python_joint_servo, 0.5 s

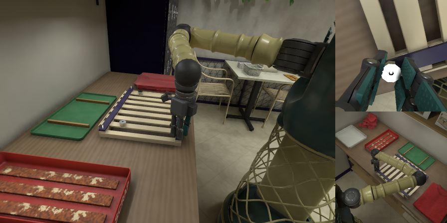R joints 102 79 71 129 87 83 132, 538 -387 66, -1 0 -100, -99 -13 1, 24. Torso joints 633. Base. Camera 971 -38 457, -62 -61 -49, -73 68 8
arm.servo_j([1.787, 1.377, 1.236, 2.248, 1.527, 1.456, 2.309])
arm.gripper.move(0.024)
torso.move(0.633)
base.move(0.000, 0.000, 0.000)

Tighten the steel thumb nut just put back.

arm.servo_j([1.806, 1.376, 1.215, 2.249, 1.530, 1.451, 2.289])
arm.gripper.move(0.036)
base.move(0.000, 0.000, -0.001)
